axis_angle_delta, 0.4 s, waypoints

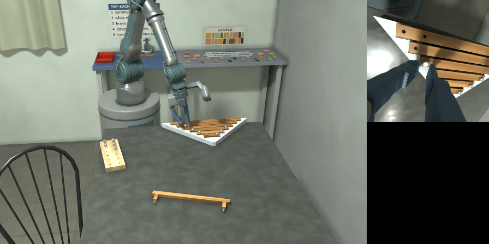R 420 129 817, 8 18 -98, 42 89 20, 19. Base. Camera 1700 -596 1584, -78 43 -46, 48 88 0

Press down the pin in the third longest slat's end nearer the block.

position: -0.3 -0.6 -0.9; rotation: -0.97 0.24 0.01 1.4
base: 0.0 0.0 0.0
